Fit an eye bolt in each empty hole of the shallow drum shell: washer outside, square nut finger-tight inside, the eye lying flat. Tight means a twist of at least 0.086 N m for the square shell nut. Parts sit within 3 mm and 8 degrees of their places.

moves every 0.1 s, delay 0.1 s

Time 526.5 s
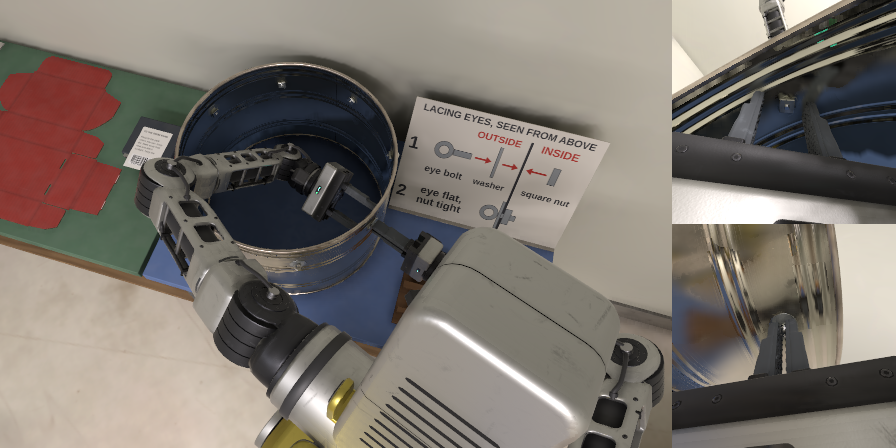C566 R519724348421499562501400500006e601681272 L517723349579499439453563438043e430681345

R500500500500500500500
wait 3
R500500500500500500524 L497502499
L493501502500500501500
R500501499 L489495508501500503500
R500502498503500497500 L486488511502500507500
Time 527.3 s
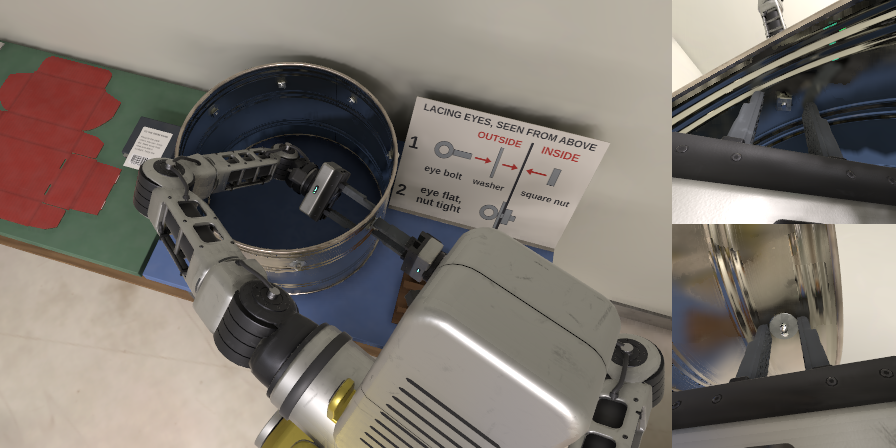C566 R519724348421499562501400500030e602681272 L515723350579500439452562438044e430680345

R500501498516500487500 L487475511505499513500
R500500499529500477500 L489463508507499519500
R500500500535500473500e502506496 L489455506509498523500
R500500500536500473500 L486455504510497526500
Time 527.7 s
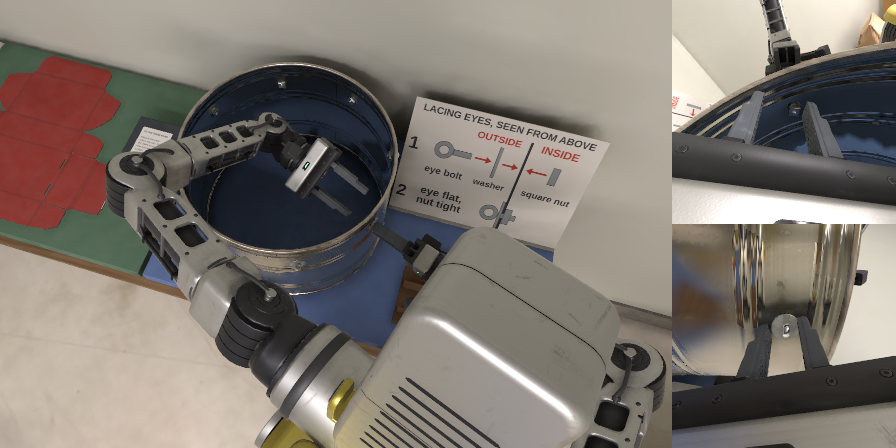C566 R519725347421500562477407471030e603683270 L510711354577524440439555443044e423670341

R500500500537500472500e502507496 L475465501510496526500
R501500500537501472500 L463478498510496526500
R500500500536501472500 L451490494510495526500
R500500500536500472500 L442499491511494525500
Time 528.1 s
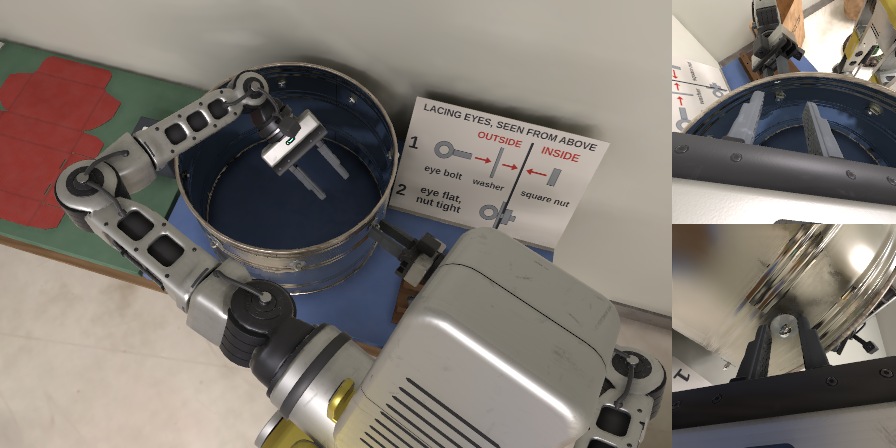C566 R519725347422500562446452431030e604687268 L497697354563561452424537447044e413659331

R500500500536500473500e501509495 L437503490512494525500
R500500500536501473500 L436504490512494525500
R500500500536501472500 L436503490512493524500e488478452
R500500500536500472500 L436502490513493524500e492479451
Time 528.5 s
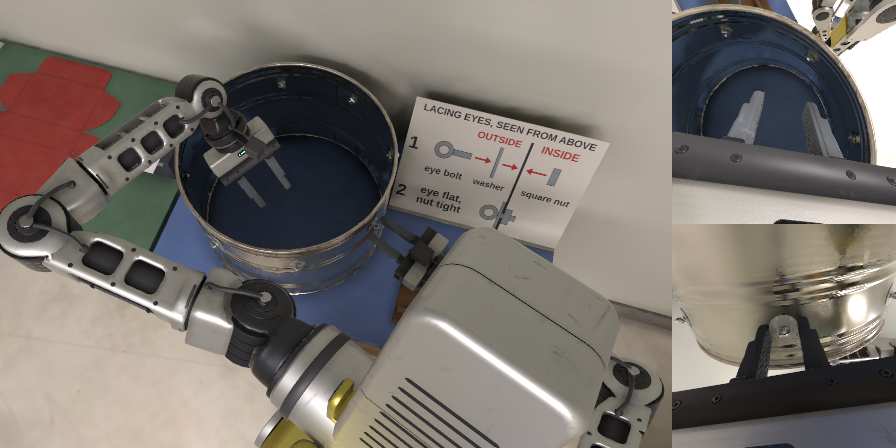C566 R519725347422499562439520423030e604692265 L469698350538588472419517444044e404648312

R500500500536500472500 L437502490513493523500e496480450
R500500500537500473500 L440504491513493521500
R500500500537500473500 L451510493511494517500
R500500500536501472500 L465515495508496513500
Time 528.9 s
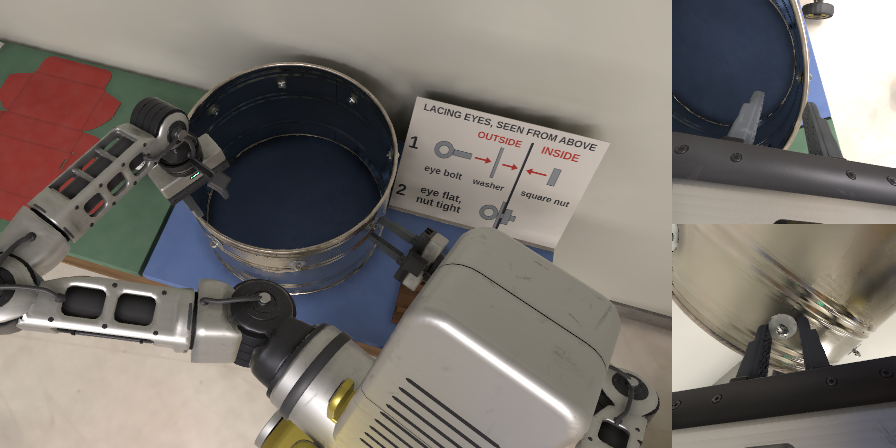C566 R519725347421498562461578452030e604697262 L442700347509599495423504436044e402640289

R500500500536501472500 L481522498504498507500
R500500500533501475500 L493525499501499503500
R499501500520500484500 L499521500
R498501500506499494500 L500514500
